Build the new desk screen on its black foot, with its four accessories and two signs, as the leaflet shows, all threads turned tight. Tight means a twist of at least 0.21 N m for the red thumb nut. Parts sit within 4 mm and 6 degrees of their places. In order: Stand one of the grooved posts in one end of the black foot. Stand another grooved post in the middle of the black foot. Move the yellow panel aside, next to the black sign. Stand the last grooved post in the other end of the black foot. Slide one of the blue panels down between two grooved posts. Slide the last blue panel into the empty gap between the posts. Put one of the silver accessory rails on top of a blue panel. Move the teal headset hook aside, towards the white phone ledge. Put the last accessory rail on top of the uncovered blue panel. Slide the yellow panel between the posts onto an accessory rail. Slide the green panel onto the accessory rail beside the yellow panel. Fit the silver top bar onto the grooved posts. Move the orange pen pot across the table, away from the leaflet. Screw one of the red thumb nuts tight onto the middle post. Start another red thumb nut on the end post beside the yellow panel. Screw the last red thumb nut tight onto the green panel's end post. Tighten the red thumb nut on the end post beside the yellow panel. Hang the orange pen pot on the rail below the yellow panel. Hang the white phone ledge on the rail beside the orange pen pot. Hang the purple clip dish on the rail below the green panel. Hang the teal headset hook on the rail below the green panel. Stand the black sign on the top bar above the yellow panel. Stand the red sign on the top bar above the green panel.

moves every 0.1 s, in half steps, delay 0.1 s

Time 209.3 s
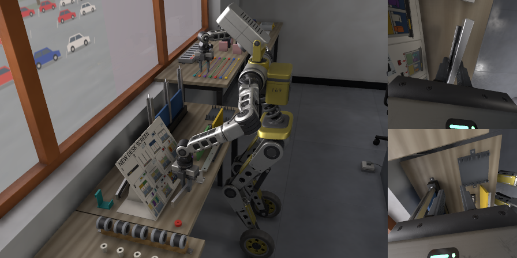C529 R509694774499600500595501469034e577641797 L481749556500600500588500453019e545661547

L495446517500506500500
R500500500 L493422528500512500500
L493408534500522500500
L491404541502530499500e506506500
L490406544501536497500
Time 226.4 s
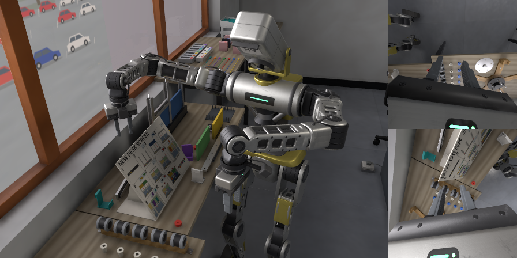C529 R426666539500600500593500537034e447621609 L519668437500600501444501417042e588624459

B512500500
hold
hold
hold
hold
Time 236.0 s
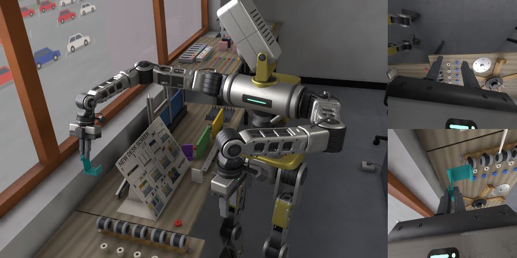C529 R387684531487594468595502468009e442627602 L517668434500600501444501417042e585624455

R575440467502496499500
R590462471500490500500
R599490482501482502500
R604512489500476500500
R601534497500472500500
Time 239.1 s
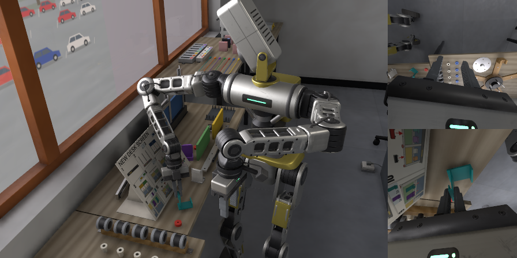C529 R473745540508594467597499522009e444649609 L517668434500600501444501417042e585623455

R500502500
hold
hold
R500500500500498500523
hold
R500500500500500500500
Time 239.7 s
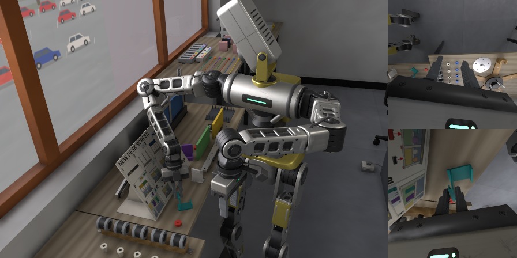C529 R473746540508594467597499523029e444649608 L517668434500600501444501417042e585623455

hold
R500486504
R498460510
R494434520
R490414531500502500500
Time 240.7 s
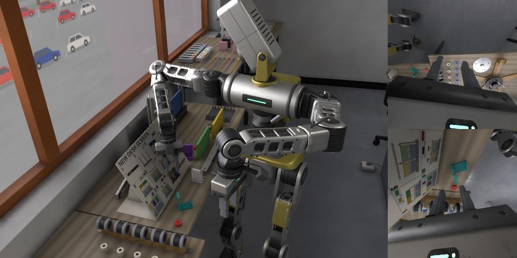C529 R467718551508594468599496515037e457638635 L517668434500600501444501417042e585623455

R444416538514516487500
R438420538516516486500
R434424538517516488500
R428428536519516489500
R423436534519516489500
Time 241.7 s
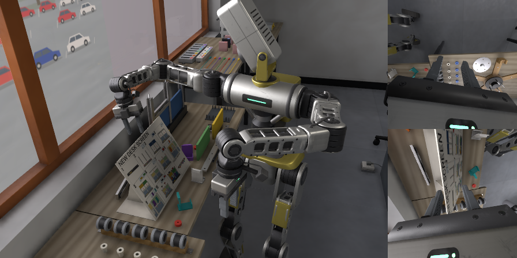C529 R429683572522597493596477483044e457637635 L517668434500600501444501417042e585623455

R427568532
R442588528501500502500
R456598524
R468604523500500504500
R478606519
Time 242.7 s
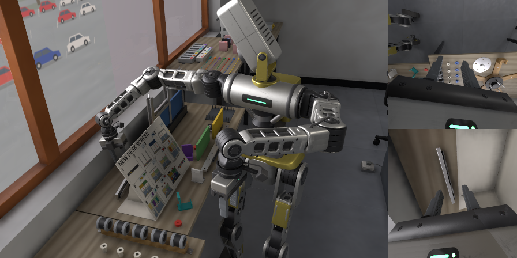C529 R407730585522597497596478482044e448642621 L517668434500600501444501417042e585623455

R500572511e490518467
R500542504
R502518504
hold
hold
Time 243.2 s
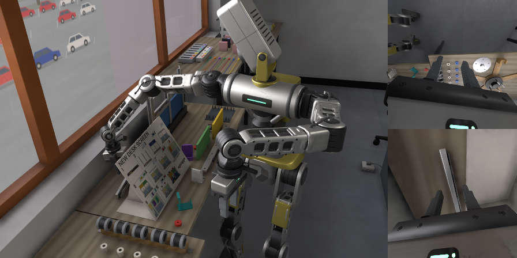C529 R407747587522598497596478482044e445647614 L517668434500600501444501417042e585623455

hold
R504512498498502501500
R505526498
R506534499
R508536499
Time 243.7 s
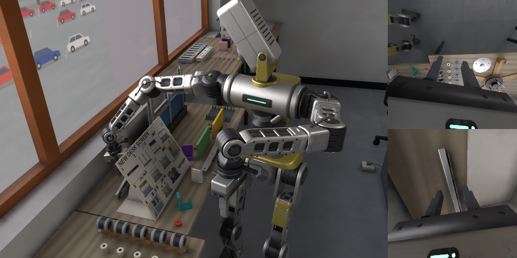C529 R408750587521598495596478481044e445648613 L517668434500600501444501417042e585623455

R508536499
R508532499
R506526499
R504518498
R502508499
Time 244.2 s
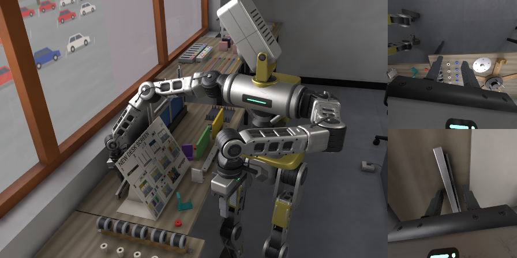C529 R410759587521598496596478481044e445653609 L517668434500600501444501417042e585623455

hold
R500500500
R500500500500500500460
R500500500500500500460
R500500500500500500461
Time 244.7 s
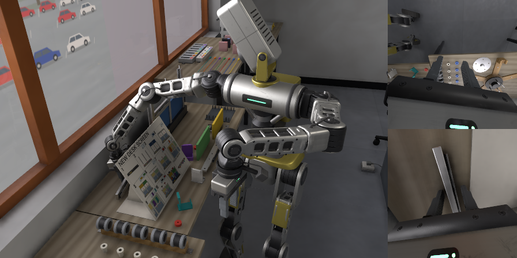C529 R410759586521598496596478481024e445654608 L517668434500600501444501417042e585623455

hold
R500498500
R500488500
R500476500
R500466500
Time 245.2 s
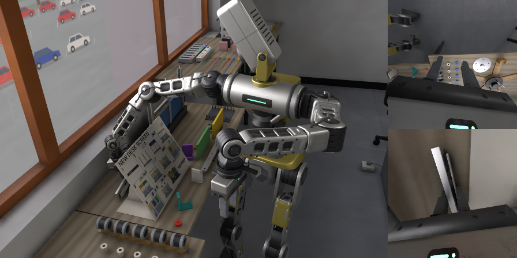C529 R410758586521598496596478481019e445653609 L517668434500600501444501417042e585623455

R500458500
R500460500
R500468500
R500482500
hold
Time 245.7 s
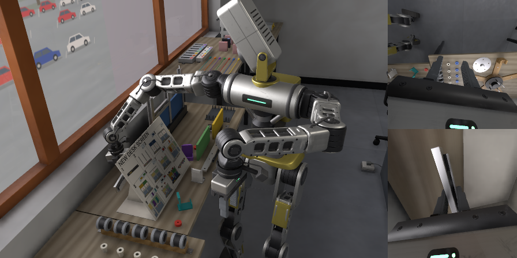C529 R410748587521598496596478481019e446647615 L517668434500600501444501417042e585623455

hold
R494474492 L500476500
R488444483 L500448500
R482420475 L500424500
R482408469 L500412500
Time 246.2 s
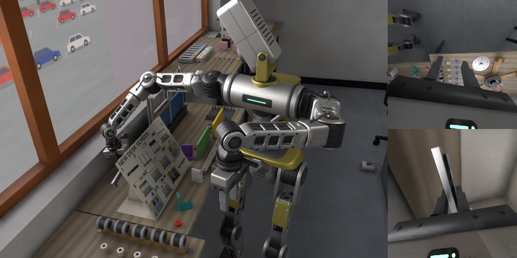C529 R408740584521598496596478481019e446645617 L517661434500600501444501417042e585621456

R481400462 L500406500
R484400459 L500408500
R488402457502498499500 L500426500
R491404454 L500448500
R494406448502498499500 L500474500
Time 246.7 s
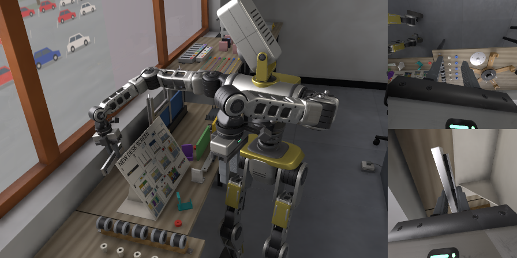C529 R404713573521598496596479482019e447640619 L517638434499600501444501417042e578610462

R501408443502498499500 L500492500
R509414437501492502500e488482468 Le500500500
R516420432500482504500e490478467
R527430431494462507500
R535442432491444510500 L500500500
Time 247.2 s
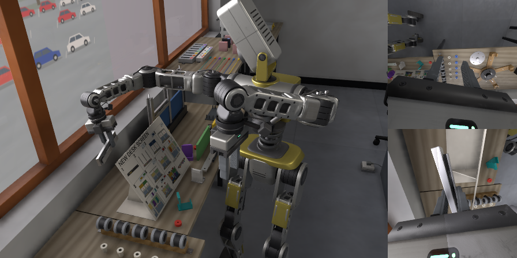C529 R406689556519598499598481492019e444636612 L517635434500600501444501417042e577608463

R543452433490434513500
R551460433492432512500
R561468436492432512500
R569472439494434511500
R579474441496434511500
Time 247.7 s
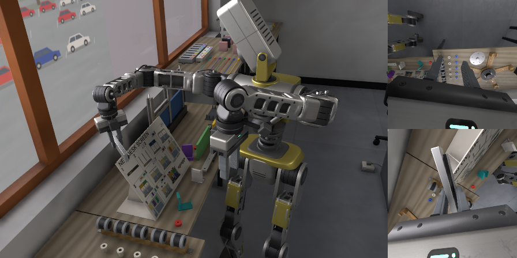C529 R420678539507600500585494553019e442634606 L517635434500600501444501417042e577608463

R581478447498438510500
R569484458499456507500e496486471
R551488473499476503500e498486481
R527494488500490500500
R509498496
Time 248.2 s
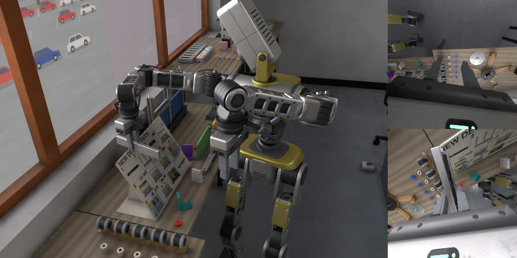C529 R438673527500600500556500583019e441631599 L517636434500600501444501417042e577608463

hold
hold
B499500500
B495500500
B488500499
B479500498
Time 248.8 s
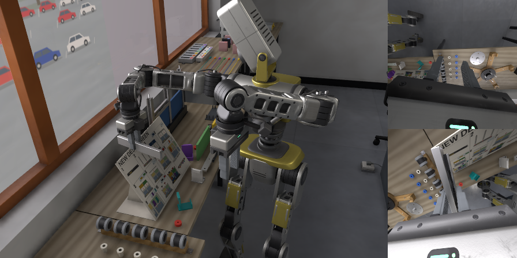C529 R438673528501600500556499583019e442630599 L517636434500600501444501417042e577608464

B470500497
B462500497
B455500496
B448500496
B443500495
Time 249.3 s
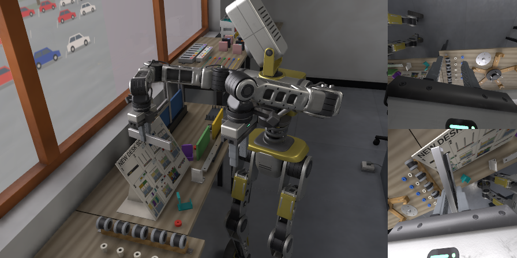C529 R448673543501600501557499582019e452630614 L526636449500600501443501418042e586608478

B439501495
B435501495
B432500494
B431500494
B431500494
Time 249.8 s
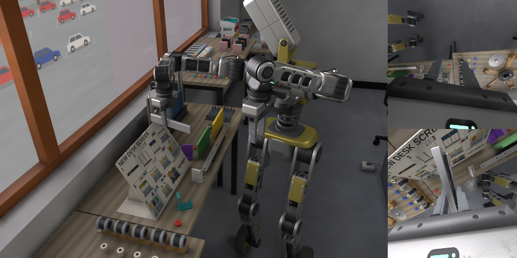C529 R467673574500600500559499581019e472630645 L543636478500600501441501419042e604608506

B432501494
B434501494
B437500495
B441500495
B446500496
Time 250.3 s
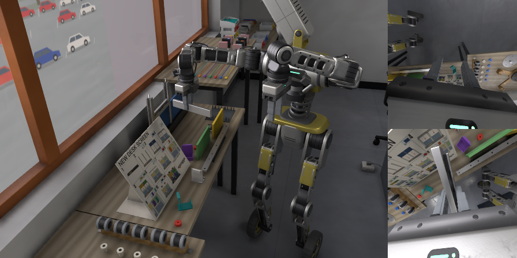C529 R489673607500600500560500580019e495630677 L563635509500600501439501420042e623608536

B452500496
B459500497
B467500497
B475500498
B484500498
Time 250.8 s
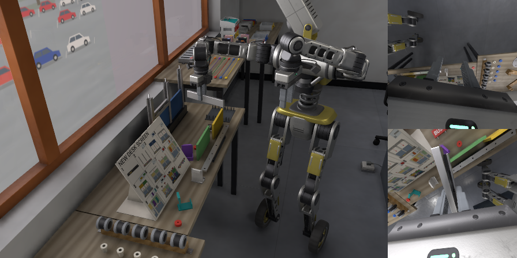C529 R503673629500600500561500579019e511630699 L576635530500600501438500421042e637608556

B492500499
hold
hold
hold
hold
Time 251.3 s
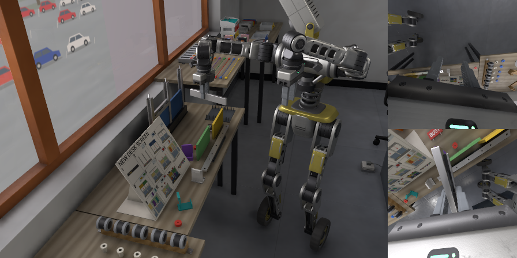C529 R506673632500600500562499579019e514630703 L578636533500600501438501421042e640608559

hold
B501500497
B504500491
B507500483
B510500475
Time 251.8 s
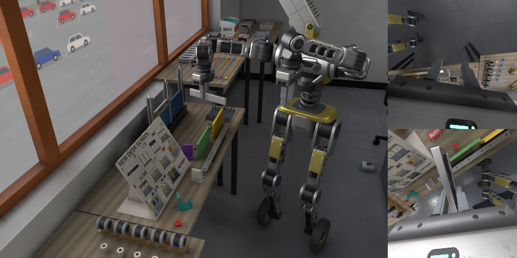C529 R505673633500600500563500578019e514630704 L576635534500600501437501422042e638608558

R498500501 L498500501 B512500467
B515499459
R499500503 L498500501 B519499452
B521499446
B523499440
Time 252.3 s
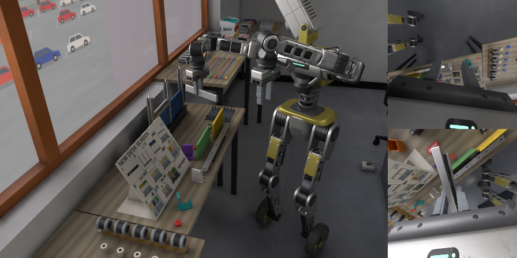C529 R497673646500600500573500569019e516630715 L554635538500600501427501431042e619608554

B525498434
L499500501 B527498429
R499500501 B529498426
L499500501 B530498423
B531498421
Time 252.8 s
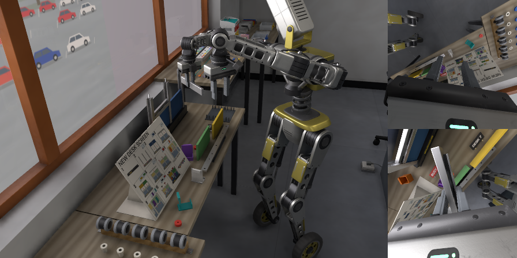C529 R488673673501600500588500548019e523631734 L515636553500600501412501452042e581608553

B531498419
B531498418
B531497418
B531497419
B530498421
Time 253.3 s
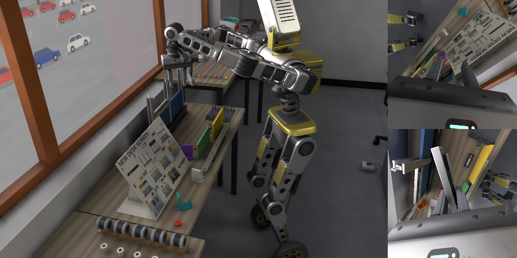C529 R486673707500600500598500519019e538631754 L475636585501600501402501481042e538608564

B529498424
B528498428
B527498432
B525499436
B522499441
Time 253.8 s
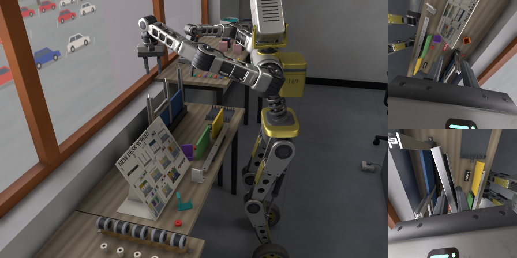C529 R493673737500600500600500490019e556631768 L448636623501600501401501510042e503608585

B520499448
B517499455
L500500498 B515500462
R500500498 B512500469
B509500477
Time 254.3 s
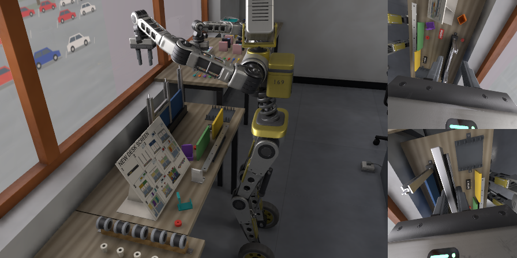C529 R502673756500600500596499471019e571631774 L436636652501600500404501529042e483608604

L500500498 B505500485
R498498498
hold
R500498498
hold
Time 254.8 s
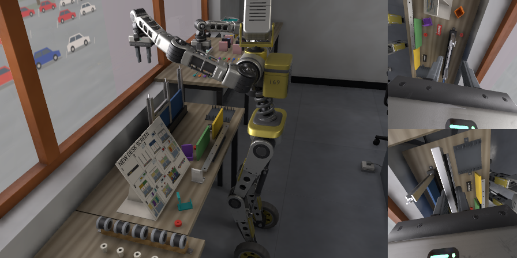C529 R505673760500600500594499467019e574630775 L435635659501600501406501533042e479608610

L500500500
hold
hold
hold
R500502500 L500502500
R500512500e500512500 L500512500e500512500
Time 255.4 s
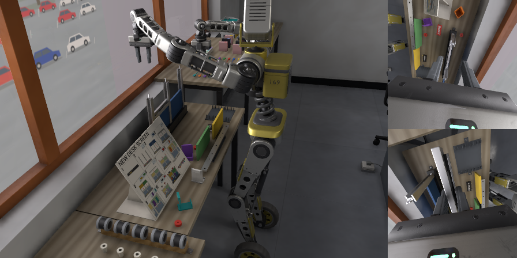C529 R505673760500600500594499467019e574630775 L435636659501600501406501533042e479608609

R500528500e500530500 L500530500e500530500
R500542500e500542500 L500544500e500542498
R500552500e500546500 L500552500e497548494
R500552500e502544500 L500550500e497546494
R500542500e500540500 L500542500e500540500
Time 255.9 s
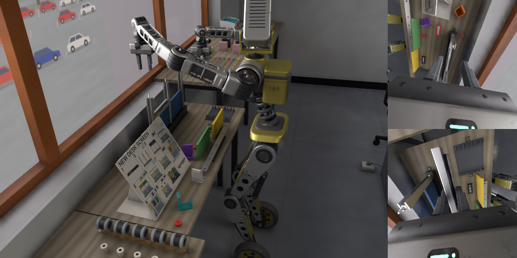C529 R505683760501600500594499467019e574639775 L435646659501600501406501533042e478616609

R500538500e500540500 L500540500e500540500
R500536500e500540500 L500536500e500540502
R500532500e500538500 L500532500e503536504
R500520500e498532500 L500522500e505528507
hold
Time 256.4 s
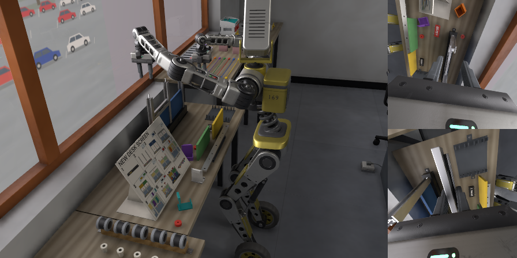C529 R505693760501600500594499467019e574650775 L435656659501600501406501533042e478627609

hold
hold
hold
hold
E505501
E524505
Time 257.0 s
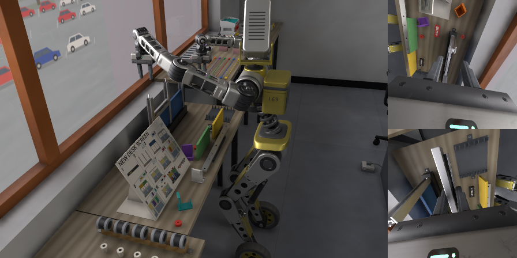C529 R505694760500600500594499467019e574652775 L434657659501600501406501533042e479629609

E553511
E587518
E616525
E636529
E643530
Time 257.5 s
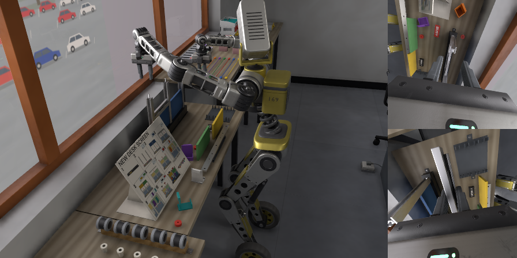C529 R505694760500600500594499467019e574652775 L435657659501600501406501533042e479629609

E636528
E616524
E586518
E550510
hold
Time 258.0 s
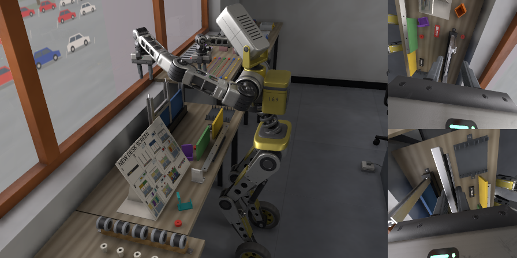C529 R505694760500600500594499467019e574652775 L434657659501600501406501533042e479629609

hold
hold
hold
hold
hold
R481492492
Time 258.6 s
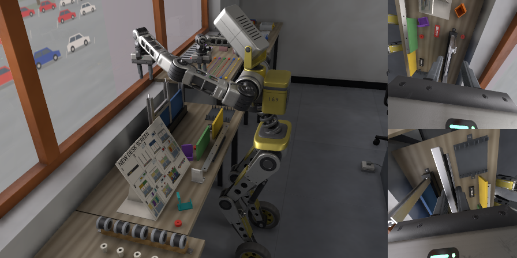C529 R505694760500600500594499467019e574652775 L435657659501600501406501533042e479629609

R460480483502502496500
R445466476506506491500
R438456474509508488500
R437446472508508487500e410454460
R438444471507506490500e420434450
